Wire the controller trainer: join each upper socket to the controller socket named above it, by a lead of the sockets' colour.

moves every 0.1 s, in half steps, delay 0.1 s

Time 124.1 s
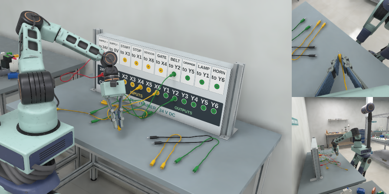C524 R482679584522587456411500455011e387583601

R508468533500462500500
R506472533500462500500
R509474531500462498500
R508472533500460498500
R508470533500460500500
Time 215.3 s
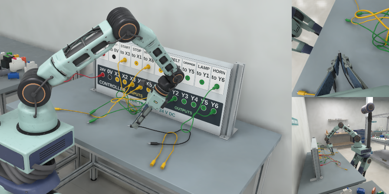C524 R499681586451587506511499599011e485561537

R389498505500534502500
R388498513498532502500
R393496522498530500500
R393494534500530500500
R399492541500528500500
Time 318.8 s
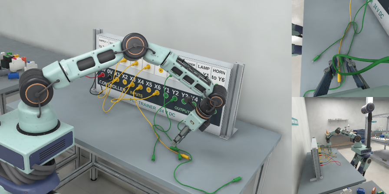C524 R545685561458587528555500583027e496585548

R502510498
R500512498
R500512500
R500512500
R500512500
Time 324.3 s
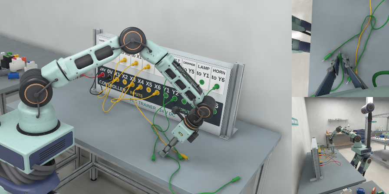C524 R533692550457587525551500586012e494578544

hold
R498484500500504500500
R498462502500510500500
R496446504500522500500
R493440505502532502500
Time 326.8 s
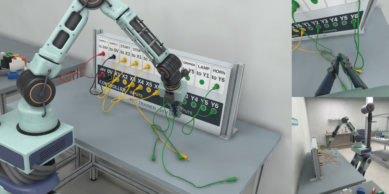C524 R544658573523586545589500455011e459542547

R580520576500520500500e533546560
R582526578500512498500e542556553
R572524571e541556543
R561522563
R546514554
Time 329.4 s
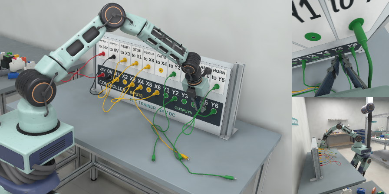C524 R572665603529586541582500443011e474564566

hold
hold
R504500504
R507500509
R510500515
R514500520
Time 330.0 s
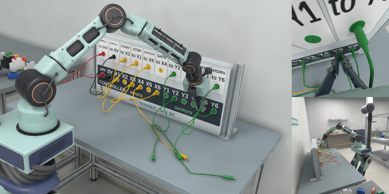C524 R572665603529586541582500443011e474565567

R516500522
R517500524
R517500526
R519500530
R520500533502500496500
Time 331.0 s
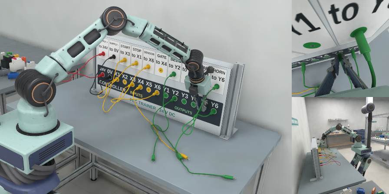C524 R573665605527588539582500443011e475568569

hold
R496496504
hold
R500500500500500500500
hold
hold
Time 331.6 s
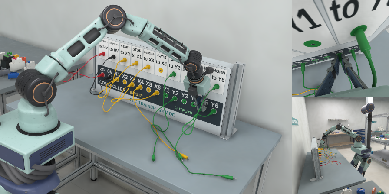C524 R573665604529587539582499442011e474566568

hold
R498500500500500500516
hold
hold
hold
R500498498
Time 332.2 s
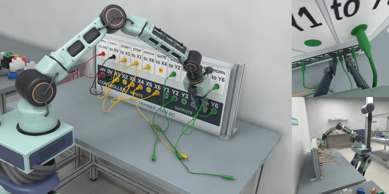C524 R573665604529587539582499442027e474566568

R493482493502498500500
R483462486
R473440471500504502500
R463428457500510502500
R454428444500518502500
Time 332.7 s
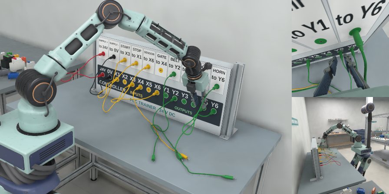C524 R570658601529587540581500442027e470560565

R447432438498526502500
R448440430498532502500e422440481
R453446420500534502500e426448477
R468460408500534502500
R487472400498534502500
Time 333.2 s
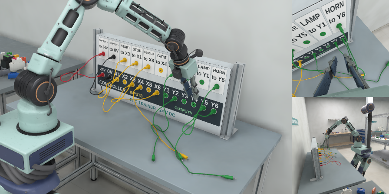C524 R557640583537587532565500424027e451542558

R508490396498534502500
R524506396500534502500
R536526397500534502500
R545538408500534500500
R550550417498536500500
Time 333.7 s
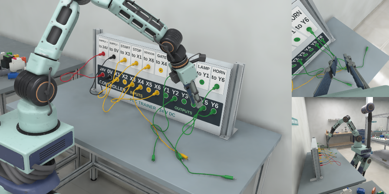C524 R559638556544587519538501408027e449540553

R551560423498534500500e560544525
R550566429500534498500e562550521
R550568433500534498500
R550572435498534498500
R549578439498534498500
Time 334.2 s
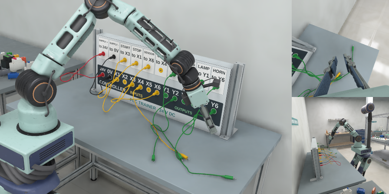C524 R573654535548587505507501400027e466552558

R549582445500532498500
R546584451500528498500
R539578462498518498500
R529572477498508498500e541552493
R520558486e531538489
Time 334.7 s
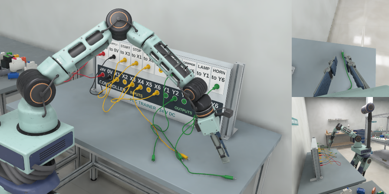C524 R585676521548587491481501402027e483570559

R513540495e519524492
R506518501e509510495
R502508502e502504498
R500502500
hold
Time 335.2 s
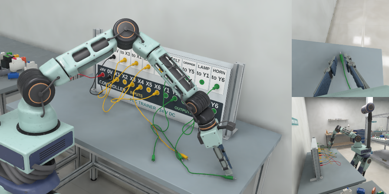C524 R588685519549587490480500402027e488576558

hold
hold
R498514500500504500500
R498528498500506500500
R498530500
R498522500500502500500
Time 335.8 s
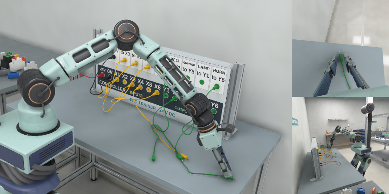C524 R588688519549587489478500402027e488578558

R498516500
R500510500
hold
hold
hold
R502504500500500500473
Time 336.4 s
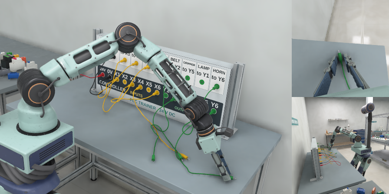C524 R588692519549586489477500403027e489579558

hold
hold
R500504502
hold
hold
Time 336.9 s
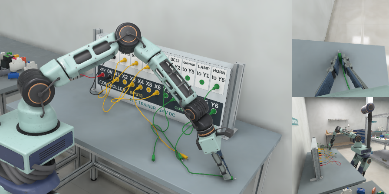C524 R588692519549586488477500403012e489580558

hold
hold
R498490502500498500500
R492468503500494500500e488476501
R482438502500486500500e475448491
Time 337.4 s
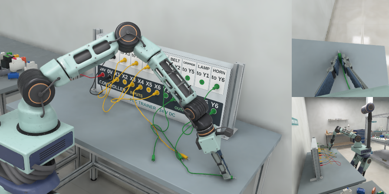C524 R588691519549586489478500402011e489579558

R463416504500476500500e460420477
R449408506500470500500e448406464
R439408509502466502500e438404457
R432416510500462502500e435414456
R430420514500460502500e430422458
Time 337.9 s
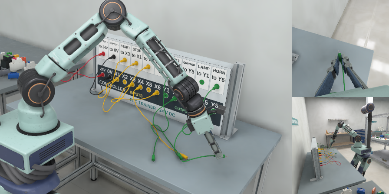C524 R575668521551586502503500400011e477558551

R428428518500460502500e430432462
R427432522500460502500e432440464
R426436528502458500500e429446466
R426440532502460500500
R427446540500460502500
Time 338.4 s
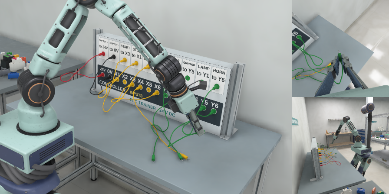C524 R556649527547586520539500408011e458540540

R426448550500460502500
R430454563500462502500
R433456577500462502500
R439464590500464502500
R451472597500470502500
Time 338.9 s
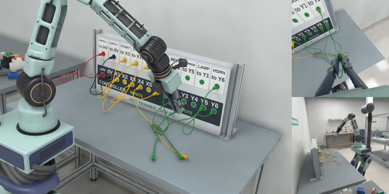C524 R537636543537586534568499427011e438531532

R468480603500478502500
R481484613502482500500
R495490614502486500500
R508496610500490500500
R522500611500494500500
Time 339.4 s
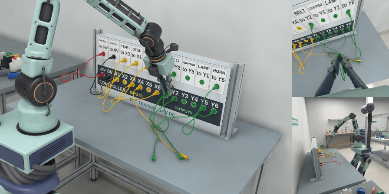C524 R531632572530586540580500441011e433529533

R532504606
R543508603502498498500
R549512598e544534569
R552512590
R549510580
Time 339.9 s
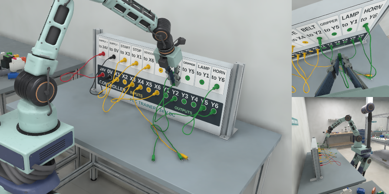C524 R541634600528587541582500443011e443536549

R541506563
R529504542
R518500522
R509498509
hold
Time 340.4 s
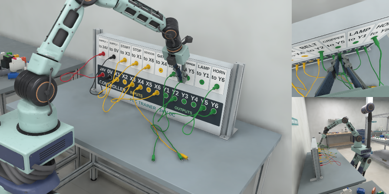C524 R550635613529586541582500443011e450543560

hold
hold
R500500500
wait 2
R502500500
R504498500
R504498504
R505498507
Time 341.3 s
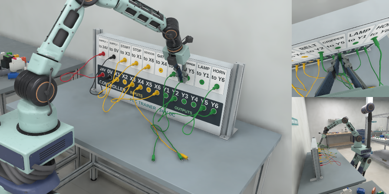C524 R550635613529586541582500443011e451543560

R507500509
R507500509
R507500509
R507500509
R507500511
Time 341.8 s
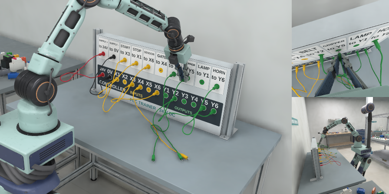C524 R552635616529586541582500443011e452545561

R509500511
R507500511
R507500509
hold
hold
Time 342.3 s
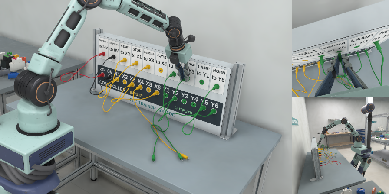C524 R552635617529587541582500443011e453546562

hold
R507500511
R510500515
R514500520
R517500524
R519500526
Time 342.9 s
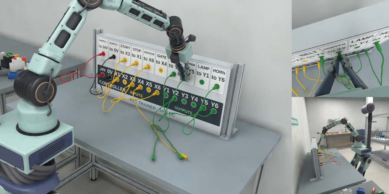C524 R553635617528587540582500443011e454547563

R523500531
R524500535504500496500
R522500535502500496500
R522500535
R522500537504502496500
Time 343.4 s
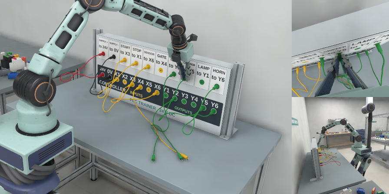C524 R553635618526589539582501443011e456549565

R511500523
R499500506505500494500
R496500502
hold
hold
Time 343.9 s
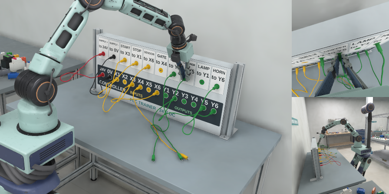C524 R553635618527588539582500442011e454547564

R498498504500498500516
hold
hold
hold
R500498498
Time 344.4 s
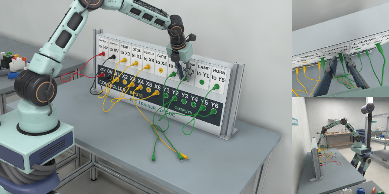C524 R553635619527588539582500443027e454547564

R495484491
R488466483500502500500
R478454465500510502500
R469454450500522502500
R470470446498532502500
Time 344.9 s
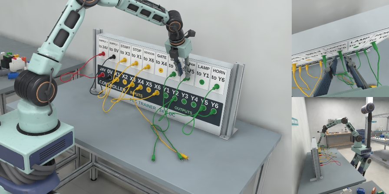C524 R550628615528588539580500441027e450543561

R473490453498536502500
R478506459498538502500
R480510460498538502500
R480512460498540502500
R480516462498538504500e466498514
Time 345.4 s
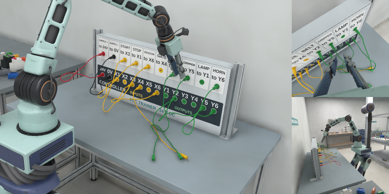C524 R544625602538588527557501418027e437537556

R482518464498538502500
R480518464498538502500
R480518462498538502500
R482518462498538502500
R484520464500540500500
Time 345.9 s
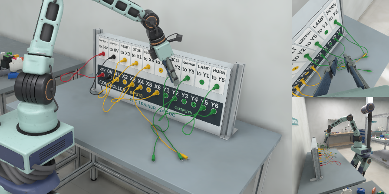C524 R538630592544589512525501403027e429536560

R484520464500540500500
R482522464498538500500
R484522466498538500500e477524546
R484522466500538500500e480528550
R484524464500538500500e484530549
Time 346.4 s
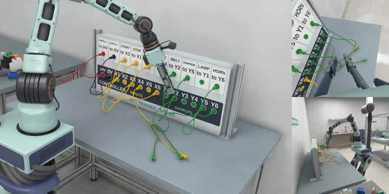C524 R534635582546589495489501401027e422540569

R486524464498538500500e489530545
R486524466498538500500e493532543
R486526468500538500500e497534544
R486528468500538500500
R486530468498538502500
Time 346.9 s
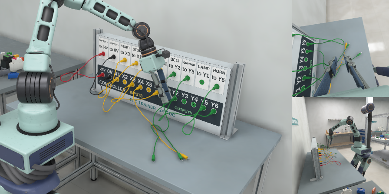C524 R530641573542589480455501411027e419548581

R487530468498538502500
R489530469500538500500
R489532469500538498500
R489532471498538500500
R489534473498538500500
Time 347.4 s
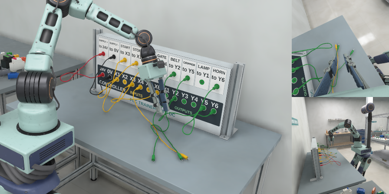C524 R527650564532589466426501432027e421559591

R491536473498538500500
R491536475498538500500
R491538477498538500500
R490540479498538500500
R492540479498538500500
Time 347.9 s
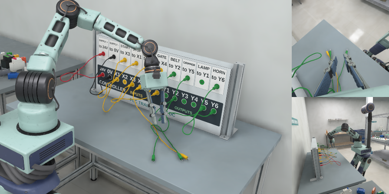C524 R524660557518588456407500463027e428571599

R492542481498538500500
R492546481498538500500
R492554479498538500500e543556513
R493564477498528500500
R493570477500516500500
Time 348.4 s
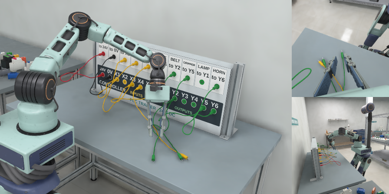C524 R522672551501587450400500498027e439584603

R494560483500508500500
R497542488
R500522496
R500508498
hold
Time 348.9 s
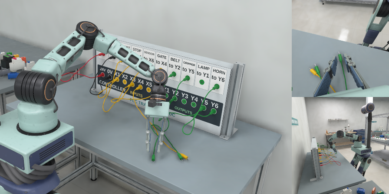C524 R521686547497586450400500506027e444592604

hold
R502512498
R504524498
R504528498
R502522500
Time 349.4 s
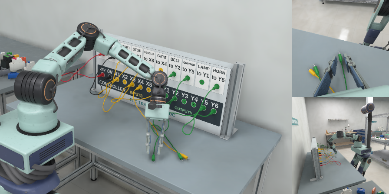C524 R521688547497586450400500506027e445593604

R500514500
R500508500
R500504500
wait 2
R500504500500502500490
R500504500500502500490
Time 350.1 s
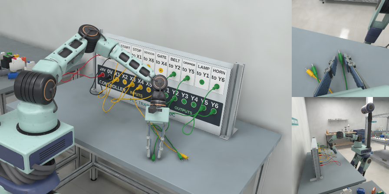C524 R521692547498586450400500505027e446595605

R500504500500500500490
R500504500502500500478
hold
hold
hold
